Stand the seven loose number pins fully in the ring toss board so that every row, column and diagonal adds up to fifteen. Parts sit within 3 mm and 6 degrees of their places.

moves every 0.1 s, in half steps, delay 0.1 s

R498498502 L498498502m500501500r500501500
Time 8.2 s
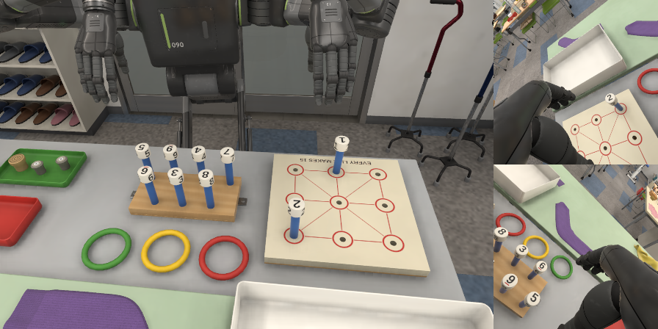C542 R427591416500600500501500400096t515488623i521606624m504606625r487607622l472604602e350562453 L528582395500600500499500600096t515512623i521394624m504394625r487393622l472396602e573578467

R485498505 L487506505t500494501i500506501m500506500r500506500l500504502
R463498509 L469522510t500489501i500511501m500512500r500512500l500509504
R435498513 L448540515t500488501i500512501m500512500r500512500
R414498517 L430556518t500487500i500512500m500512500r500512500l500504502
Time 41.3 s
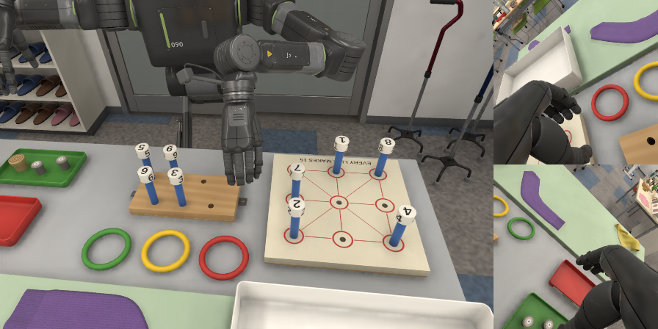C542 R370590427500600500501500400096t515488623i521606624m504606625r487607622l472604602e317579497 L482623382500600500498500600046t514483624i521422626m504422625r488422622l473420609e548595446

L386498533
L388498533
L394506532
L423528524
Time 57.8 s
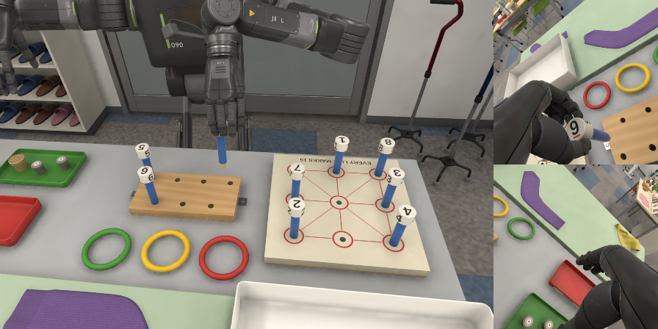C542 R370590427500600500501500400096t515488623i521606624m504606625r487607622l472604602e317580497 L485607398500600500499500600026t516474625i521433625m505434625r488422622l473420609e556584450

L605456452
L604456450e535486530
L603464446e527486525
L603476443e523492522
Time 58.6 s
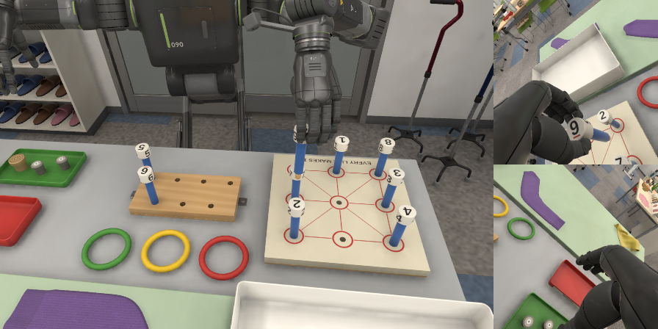C542 R370590427500600500501500400096t515488623i521606624m504606625r487607622l472604602e317579497 L523599377500600500499500600026t516474625i521433625m505434625r488422622l473420609e566583459

L573578448
L567578450
L554572456
L542564467
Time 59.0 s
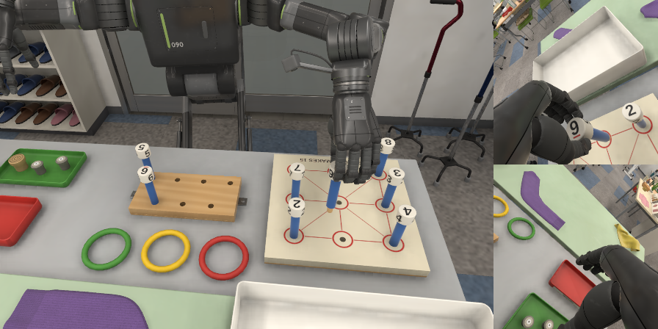C542 R370590427500600500501500400096t515488623i521606624m504606625r487607622l472604602e317579497 L540615365500600501499499600026t516474625i521433625m505434625r488422622l473420609e566591459

L525552481e498516498
L511540492
L502522500
hold
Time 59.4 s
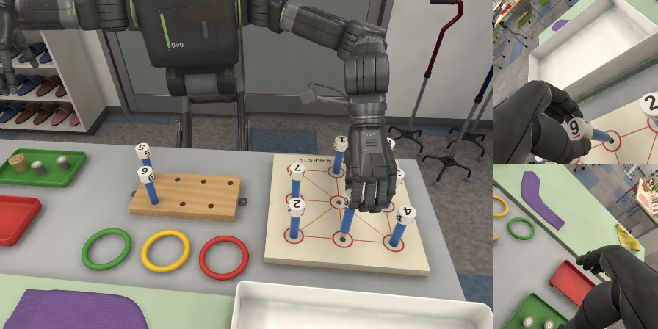C542 R370590427500600500501500400096t515488623i521606624m504606625r487607622l472604602e317580497 L544625361500600500499500600026t516474625i521433625m505434625r488422622l473420609e566593459

hold
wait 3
L498498502
hold
hold
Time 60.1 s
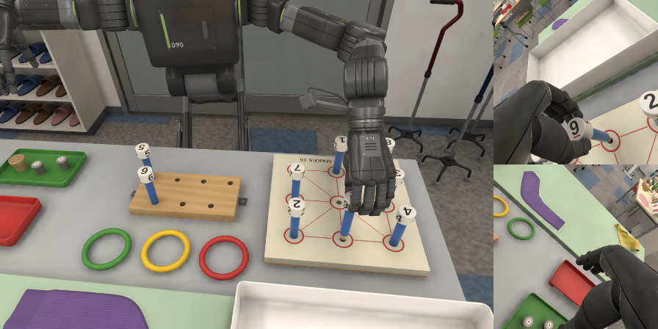C542 R370590427500600500501500400096t515488623i521606624m504606625r487607622l472604602e317580497 L544626361500600500499500600026t516474625i521433625m505434625r488422622l473420609e566594459

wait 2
L503500504
L503502505
L503504505
L503504505
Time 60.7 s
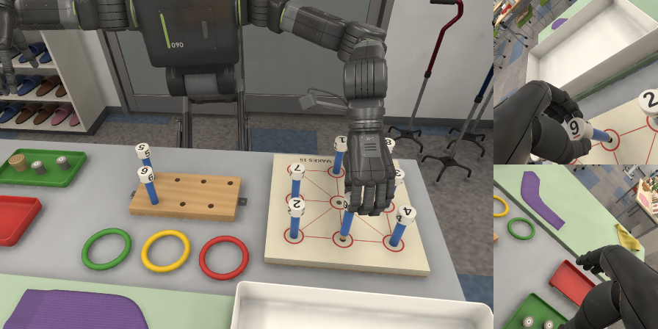C542 R370590427500600500501500400096t515488623i521606624m504606625r487607622l472604602e317580497 L544627361500600500499500600026t516474625i521433625m505434625r488422622l473420609e566594459

L503506504
L502508502
L500508502
L500508502
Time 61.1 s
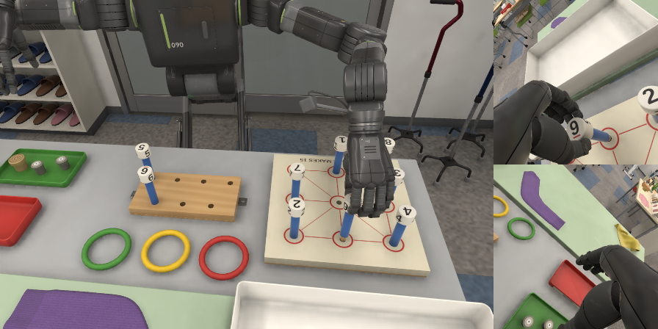C542 R370590427500600500501500400096t515488623i521606624m504606625r487607622l472604602e317580497 L545629361500600500499500600026t516474625i521433625m505434625r488422622l473420609e567595460

L500508502500502500500
L500510500
L498510500500506500500
L498510500500506500500
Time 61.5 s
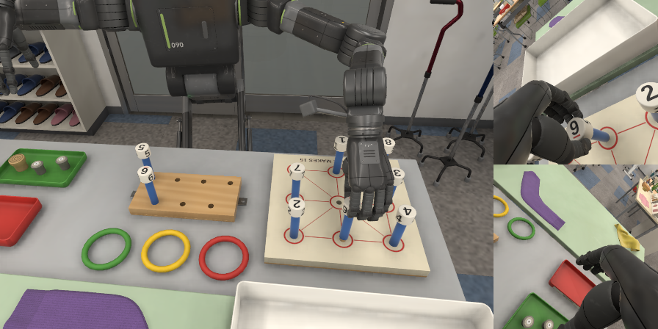C542 R370590427500600500501500400096t515488623i521606624m504606625r487607622l472604602e317580497 L545631361500600500500500600026t516474625i521433625m505434625r488422622l473420609e567596460

L498508500500506500500
L498504498500506500500
L500500500
hold
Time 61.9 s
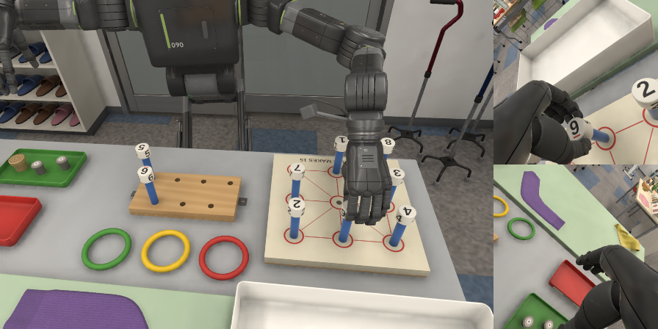C542 R370590427500600500501500400096t515488623i521606624m504606625r487607622l472604602e317580497 L544633361500600500504500600026t516474625i521433625m505434625r488422622l473420609e566597460

L500498502
hold
Lt498506500i500494500m500495500
Lt497518499i500493500m500493500
Lt497519498i499493499m501494498
Lt498513498i500491500m500492500
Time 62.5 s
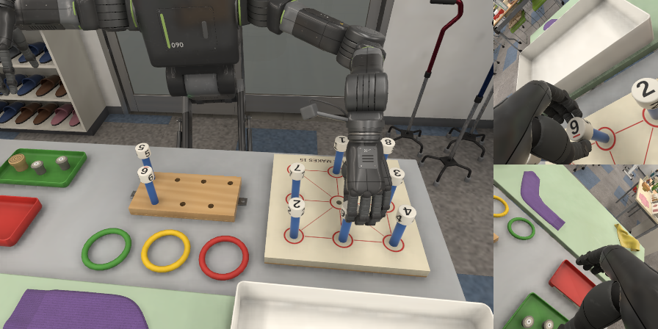C542 R370590427500600500501500400096t515488623i521606624m504606625r487607622l472604602e317580497 L544633361500600500504500600035t514480625i521429625m505430625r488422622l473420609e566597460

Lt500499499i500495500
Lt500493500m499496501
Lt501492501i500501501
hold
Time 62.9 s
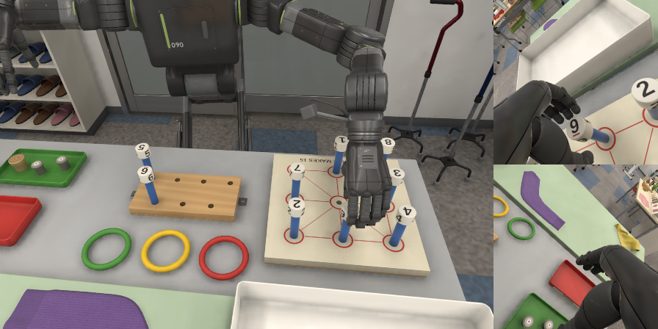C542 R370590427500600500501500400096t515488623i521606624m504606625r487607622l472604602e317580497 L544633361500600500504500600051t513488624i521422625m505422625r488422622l473420609e566597460

Lt500497500
hold
Lt500499500
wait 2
L500474502
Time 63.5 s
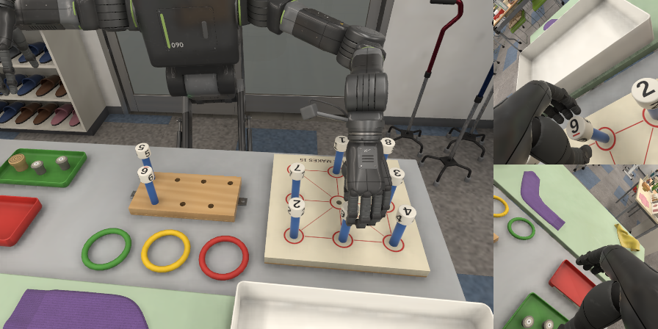C542 R370590427500600500501500400096t515488623i521606624m504606625r487607622l472604602e317580497 L544633361500600500504500600045t514483624i521423626m504422625r488422622l473420609e566597460

L495450503
L467440511
L437450521
L410468528500498500500e492486491
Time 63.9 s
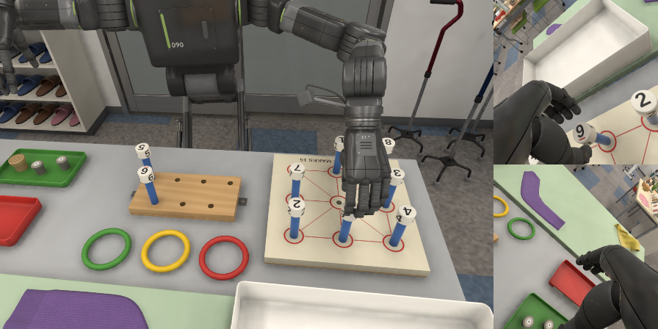C542 R370590427500600500501500400096t515488623i521606624m504606625r487607622l472604602e317579497 L540625362500600500504500600045t514483624i521423626m504422625r488422622l473420609e566594459

L398488531e487492488
L390498532500498500500
L390500532
L390500532
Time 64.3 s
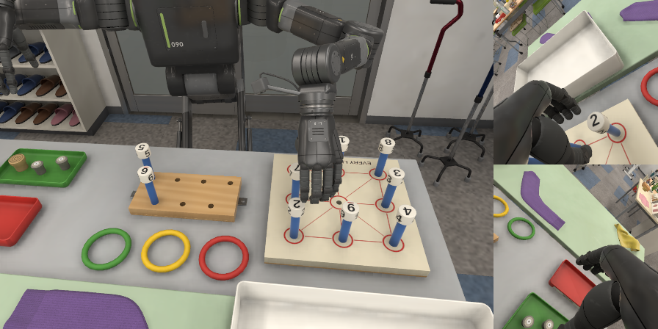C542 R370590427500600500501500400096t515488623i521606624m504606625r487607622l472604602e317579497 L520622368500600500503500600045t514483624i521423626m504422625r488422622l473420609e564593457

L393498534
L393498534500498500500e461498469
L393498534e454494466
L392498532500498500500e448496464
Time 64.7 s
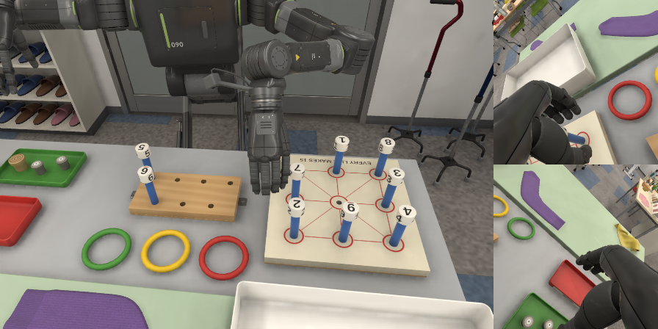C542 R370590427500600500501500400096t515488623i521606624m504606625r487607622l472604602e317579497 L495622375500600500502500600045t514483624i521423626m504422625r488422622l473420609e555593449

L392498532e440498463
L394498532e436498464
L393498534500498502500e430496465
L391500534
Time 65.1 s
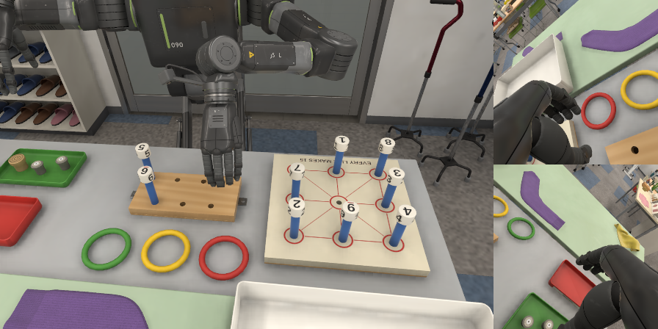C542 R370590427500600500501500400096t515488623i521606624m504606625r487607622l472604602e317580497 L473623381500600500501500600045t514483624i521423626m504422625r488422622l473420609e542592442

L393498534500498500500
L393498534
L396500531
L396502531500498500500e411492483
